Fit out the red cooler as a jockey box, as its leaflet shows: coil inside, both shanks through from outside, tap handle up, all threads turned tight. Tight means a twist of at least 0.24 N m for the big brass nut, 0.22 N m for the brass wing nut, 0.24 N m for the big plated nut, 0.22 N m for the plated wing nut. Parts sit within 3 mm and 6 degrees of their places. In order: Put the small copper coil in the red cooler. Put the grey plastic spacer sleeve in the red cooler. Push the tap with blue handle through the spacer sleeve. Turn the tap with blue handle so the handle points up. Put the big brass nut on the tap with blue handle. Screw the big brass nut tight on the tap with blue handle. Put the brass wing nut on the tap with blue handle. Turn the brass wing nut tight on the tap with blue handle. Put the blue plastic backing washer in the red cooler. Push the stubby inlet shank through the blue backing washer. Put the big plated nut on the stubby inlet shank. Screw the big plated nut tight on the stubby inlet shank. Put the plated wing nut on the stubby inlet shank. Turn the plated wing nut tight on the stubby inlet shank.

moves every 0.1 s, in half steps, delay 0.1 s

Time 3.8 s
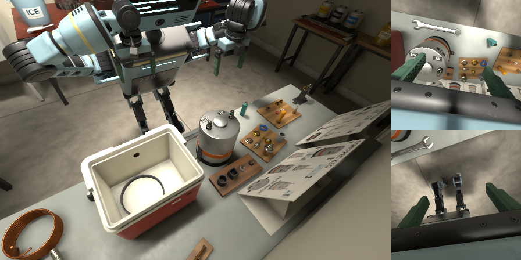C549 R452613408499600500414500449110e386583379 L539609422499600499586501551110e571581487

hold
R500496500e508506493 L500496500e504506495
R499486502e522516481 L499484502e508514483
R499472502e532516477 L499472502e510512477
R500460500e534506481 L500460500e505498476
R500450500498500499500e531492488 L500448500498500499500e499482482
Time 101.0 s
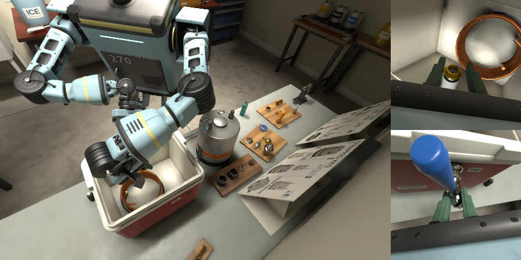C549 R443662366512567427423459450021e362618392 L465659334527591532425541447033e510589361

R505504504546496432500 L494502501456504569500
R504502505549496427500 L494500501452504574500
R505500506549496427500 L494500501452504574500
R505498504536498445500 L497496500462504557500
R503496502519500472500 L499496502480502533521
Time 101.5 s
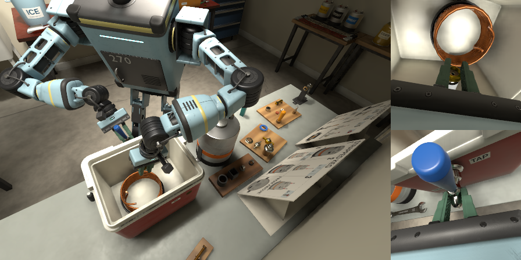C549 R444662367559569458423533446021e337624406 L464659333468594491420468448020e548592374

R502498501494500508500e507492490 L500500500505500496500e490490493
R500500497473500540500e536482465 L502502501527498460500
R498502496459502562500 L501500498541496438500
R497500498452502571500 L504502501548494429500
R497500498451502568500 L506498502545496429500
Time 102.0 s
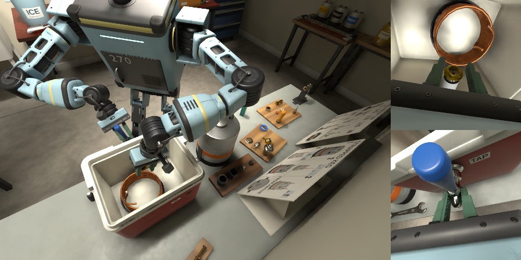C549 R444662367548573451418517445021e342622402 L464659334479598500418483446041e541590370

R497496498455502564500e595472453 L503496502543496432500
R497496498462502554500 L502496501536496445500
R498494496475502536500 L500496503525498464500
R498498499494500511500 L502498501507500488479
R500500500516498479500 L500500500484502521500
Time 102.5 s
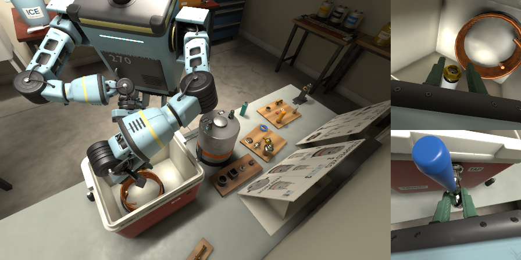C549 R443662366511566426424458451021e364617392 L465659334528590533426542448041e507590361

R502502501532498451500e422514527 L498504499467504548500e618480516
R503502502542498437500 L497502500458504563500
R505502504547498430500 L496502502455504571500
R505502504548496429500 L496500499452504574500
R505500504546496432500e428518553 L496498499455504571500
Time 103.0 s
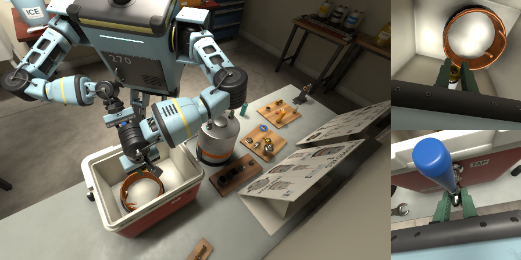C549 R444662366542574446417506444021e344622400 L464659334490599506417495445020e536589367

R503498502533498452500 L496496502467502550500
L499498502486502522521
R503500500487502518500 L497500500512500484500
R501500498465502546500 L500502500532496454500e419466445
R497502498455502564500 L503500500543496435500
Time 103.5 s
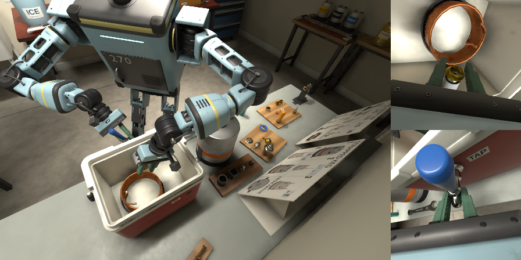C549 R444662367562568461424539448021e336624407 L464659334462592488423461450041e551593376

R495500496452502571500 L506500502548496429500
R497498498453504570500e598470446 L503498502547496430500
R498496496458504563500 L503496502543496435500
R498494496466502549500 L502494501533496450500
R497494498477500530500 L500498503520498467500
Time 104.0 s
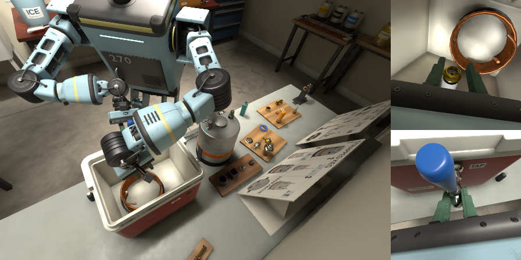C549 R443662366517570430420468449021e358618394 L465659334519594527422532446041e515588362

R498494499488500516500 L502498501509500484500
hold
L500500500
hold
L500500500498500499479
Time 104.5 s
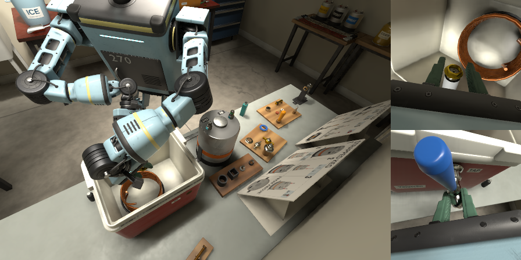C549 R443662366507564424427451452021e365617392 L465659334533587536428548449041e505590361

R498500499509500484500 L500502500490500513500
R500500500524500461500e438510516 L498504499475502536500
R502504501538498443500 L497504500462504557500e634482521
R503504502543498435500 L496502502457504568500
R505504504549496432500 L494500501453504572500
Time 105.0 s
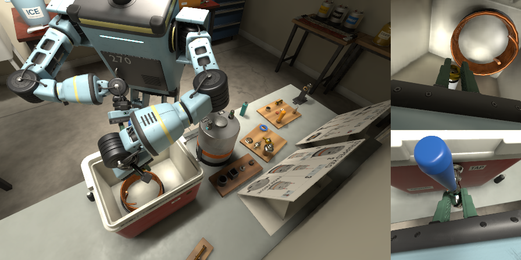C549 R444662366525572435419479446021e354619395 L464659334512597521419521445020e522588363

R506502505551496428500 L493502502452504574500
R506500505543498435500 L495500504459504564500
R504500501528500459500e463510530 L496500505474504541500
R504500501506500492500 L499502504496502509521
R503502500481502528500 L500504503520500473500e454478465
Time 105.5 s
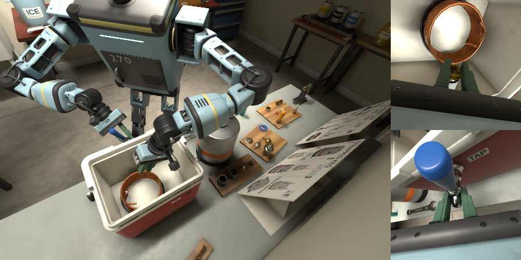C549 R444662367565566462426543448021e334624408 L463659334458590485424457451019e554594378

R500504497463504552500 L502506504539498444500
R496504495454506568500 L506506505548496429500
R495502494452506571500 L508504503549496427500
R493502492453504570500e600472447 L506500502547496430500
R495498494459504562500e594470458 L500496503541496438500
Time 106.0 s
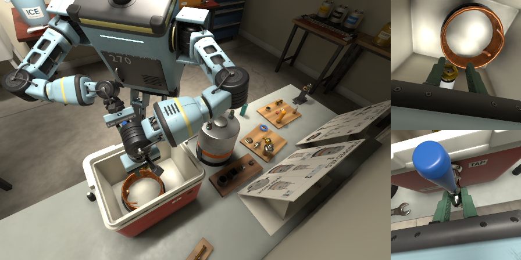C549 R444662367537574443417499444021e350621398 L464659334495599509417501444040e528588365

R495496496470502543500 L499494502528498456500
R497496498486502519500 L499498502514498478479
R498498499508500486500 L500502503492500511500
R501500498527498458500 L499504502472502541500e602480511
R503502500540498440500 L498502499459504562500
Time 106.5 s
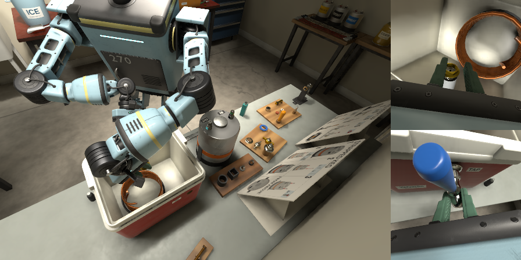C549 R443662366512567427423460450021e362617392 L464659335527591532425541448025e510589361

R503502502546498432500e403524550 L496502499456504569500
R505504504549498427500 L494502501452504574500
R505502504549498427500 L492500501452504574500
R504500501538500446500 L495500504465504556500
R504500498521500468500 L498500503482502531522
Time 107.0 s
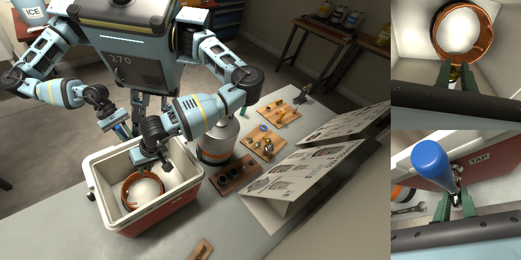C549 R444662367558570458423531445021e337623406 L463659334468594491421468448019e548591374

R504502498496502505500e508496493 L498502503505500494500
R501502498474504538500 L500504503527498460500
R500504497459506562500 L504508505544496438500e386464432
R496504495452506571500 L506506505551496428500e357466431
R495502494453504570500 L506500505548496429500
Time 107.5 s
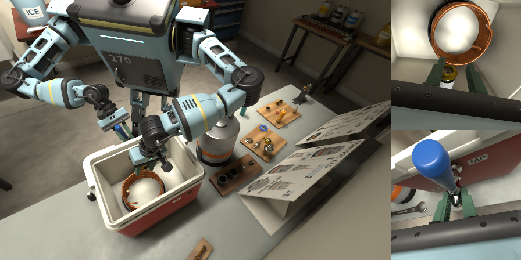C549 R444662367548572451419516444021e341622402 L463659334480598499418483445041e541589370

R495498494457504565500 L506498505546496432500
R493498492461504556500 L505494504538496443500
R495496494474502538500e558480479 L502494504525498464500
R497496498494502508500e512488494 L502496504506500492480
R498498499516500475500 L502498504484502525500
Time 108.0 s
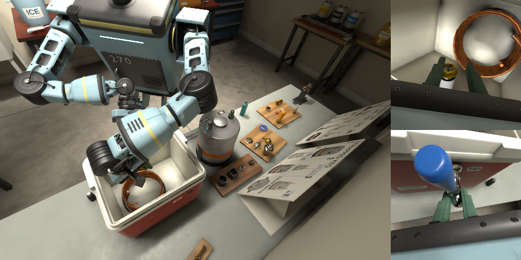C549 R444662366510566425425456451021e364618392 L464659335530589534427544448041e507589361

R501502498533498450500 L499502502466504549500
R503506500542498437500 L494506501459504562500e642492534
R504504501547498430500 L493504500456504569500
R504504501551498426500e410526560 L492504501452504574500
R504502501547498430500 L493502502456504569500
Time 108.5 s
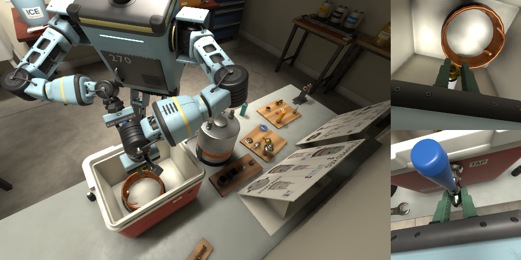C549 R444661367542574447418506443021e344621401 L464659334489599505417494445021e536587367

R503502500532500454500 L495502504472504547500
R504502498512502484500 L498504503492502517521
R502504497487504520500 L499506502516498479500
R501504496468504549500 L500506503534496451500
R500504497457504565500 L504506505547496433500e373464430
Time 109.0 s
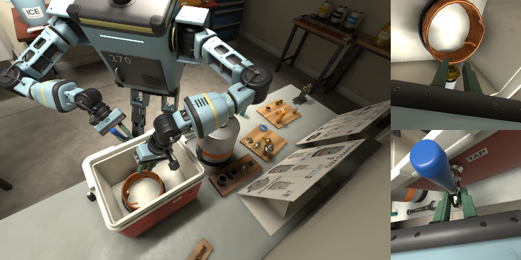C549 R444661367562568460424538447021e335624407 L463658334462592487423461450034e551592376

R496502495452506571500 L508504506551496428500
R496502495454506568500e599472444 L506500505548496429500
R495500494458504563500 L505498504545496434500
R495496494467502548500 L500496503532498451500
R498496496480502527500 L499498502519498472500
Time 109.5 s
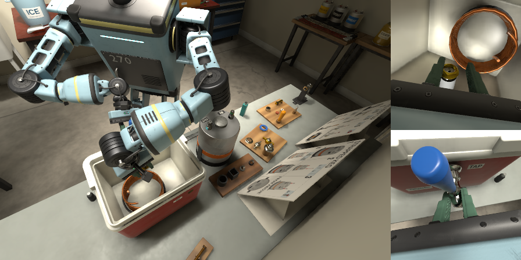C549 R444662367516569430421466449021e359618393 L464659335521594528423534446041e514588361

R498498496490502513500 L499498502508498486500
hold
hold
R503500500514500475500 L497504500485502524479
R506500502532498451500e426516525 L497504500470504547500
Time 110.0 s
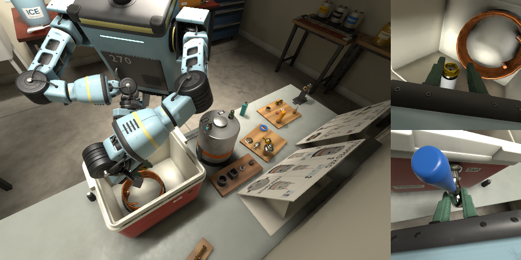C549 R443662366507564424427451452021e365617391 L464659335533587536429548449041e505589361

R508500503542498437500 L499502502461502563500e648482529
R508502503547498430500 L499502502456502569500
R509502504548496426500 L498504503453504572500
R509502504549496427500e417526561 L496502505452504574500
R508500503538498443500e445516544 L498500506465504556500
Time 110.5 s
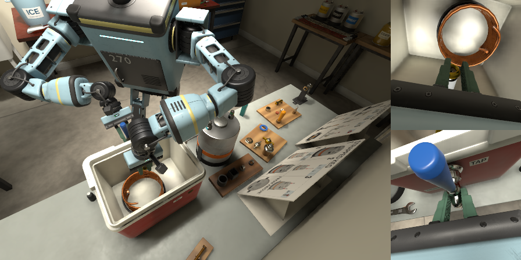C549 R444661367548573451419516444021e342623402 L464659334481598499418483445020e541588370

R507500500522500467500e475510524 L501502506482504531500
R507500500509502484500 L499504504492502514500
L499504504499500504500
hold
R506500499501500498500 L500506503
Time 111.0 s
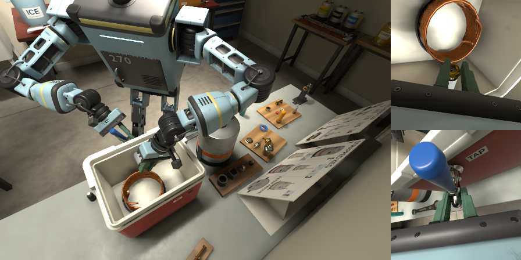C549 R444661367568564464428547449021e334625409 L464658335454587482426451454020e556593380

hold
hold
R506502499483500522500 L500506503519498474525
R503504500466502549500 L502508504536498449500
R501504498457504565500e575480443 L502506504547496433500
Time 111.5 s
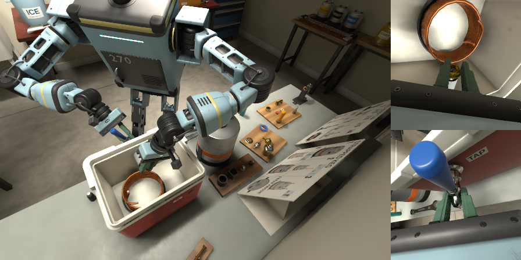C549 R444661367563567462425540447021e335624408 L464658335460590486424458451021e553592377

R500502497452504571500 L508506503551496426500
R496502495453506570500 L509502504549496427500e346486445
R495498494457504565500 L506498505546496432500e346498462
R495496494464502551500 L500494503534496448500e376508479
R496496495477502530500 L497496500520498467500
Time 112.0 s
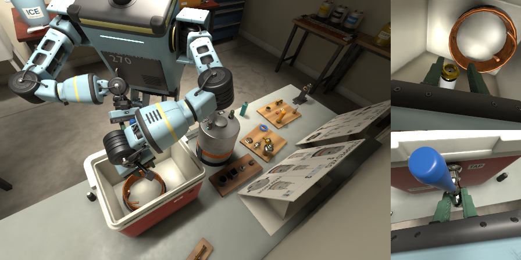C549 R444662367518570431421468448021e359619393 L465659336519594527422531446045e517587362

R498496496489502514500 L499498502510500483500
hold
hold
R500498500 L502500504
R502498501 L504498508
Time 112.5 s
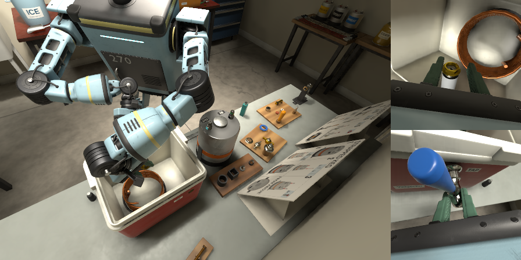C549 R444661367507565424427452452021e366617391 L465659336533587536428548449045e506589361

L504498505
hold
hold
R502500501515498474500 L500504500485500524475
R503500500533498450500e415514527 L500506500467502550500
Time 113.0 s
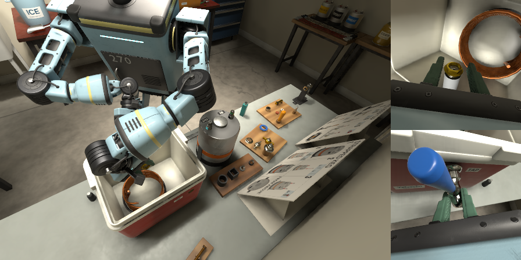C549 R444661367506565424426452453021e366617391 L465658337533587536428548449045e507588361

R502502501543496435500 L503502500455504566500
R502504501548496429500 L497502500452504574500
R502506504551496426500e400528560 L496504502452504574500e653524569
R502504504548498429500 L497504500455506571500
R502502501536500449500 L499504502467504550500
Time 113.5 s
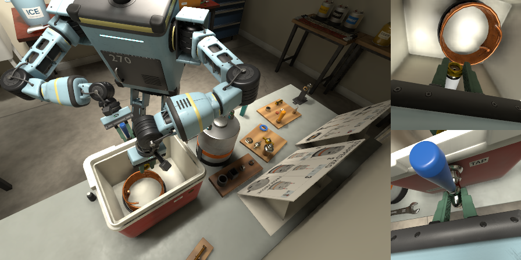C549 R445661367551572453420519443021e341623403 L465658336478597497419480446028e545588372

R501502498520500473500 L500502503482502527490
R501502498508500489500
L499502502500502503500
hold
hold
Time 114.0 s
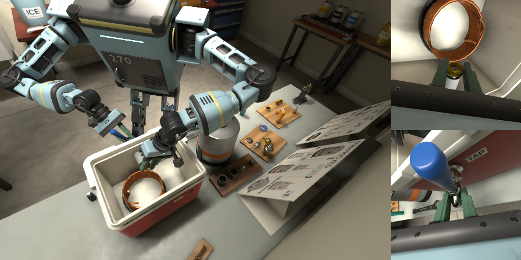C549 R444661367568564465429548449021e334625409 L465658336454587482426451453028e557593381

hold
hold
R500502500484502525500 L502504501518498476517
R500504500467504550500 L503506502536498449500e412466437
R500504497457504565500 L503504500545498434500
R498502496452504571500e591472438 L504500498548496426500
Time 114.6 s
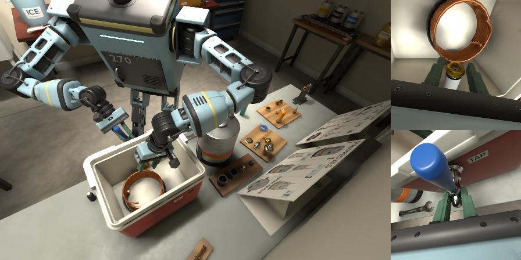C549 R445661367555571456421528446021e339624405 L465659337469595493420471447045e549590374

R498500499453504570500 L504500501548496426500
R498498499455504566500 L503496502546496432500
R498496499466502549500 L500496503534496448500
R498496499481500528500 L499496502520498470475
R499498502504500495500 L500498500498500503500
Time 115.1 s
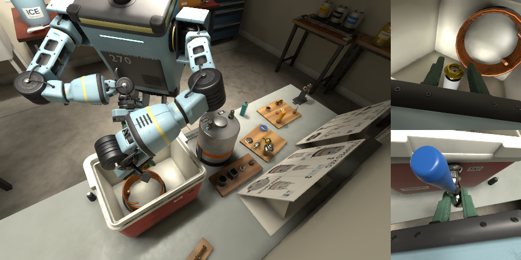C549 R444661367513568427422461450021e364618392 L466659337524592531424538447045e512588361

R500500500523500462500e440508517 L500504500475502536500e586480512
R502504501540498440500 L502506501460504557500
R502506501548498429500 L500506500453506570500
R502506504551498426500e397530561 L497506500452506574500
R503506502552498427500 L496506502452504574500
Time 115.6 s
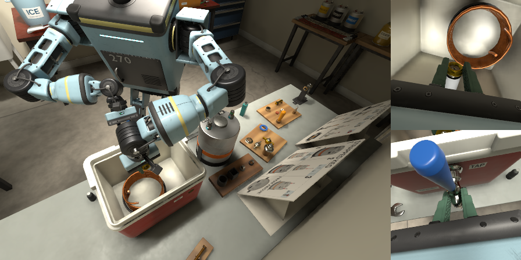C549 R444661367537574443418498443021e347621399 L465658337495599510417501444028e534586367

R502504501542498441500 L496504502462504557500
R502502501524500465500 L499504502479504532517
R503504500499502502500 L499506502502502497500
R501504498477504538500 L502504501526498465500e439472455
R498504499460504560500 L501500498542496441500
